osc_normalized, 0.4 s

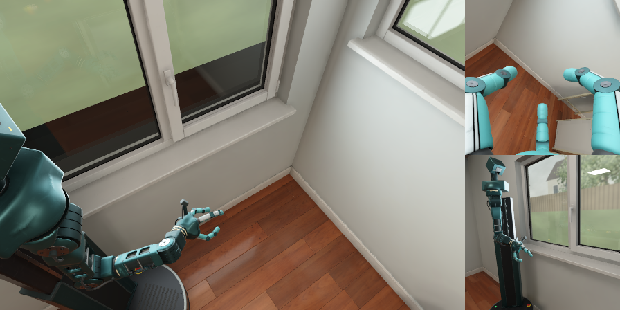R 382 279 1040, 68 63 -39, 73 -62 27, 78, tips 0 -52 152, 39 22 152, -39 22 152. Camera 514 -181 2115, -9 58 -81, 98 20 3

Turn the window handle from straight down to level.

[-0.220, 0.428, 0.263, 0.019, -0.415, 0.563, -0.14, 0.000, 0.025, -0.003, 0.002, 0.004, -0.005, -0.002, 0.004, -0.005]
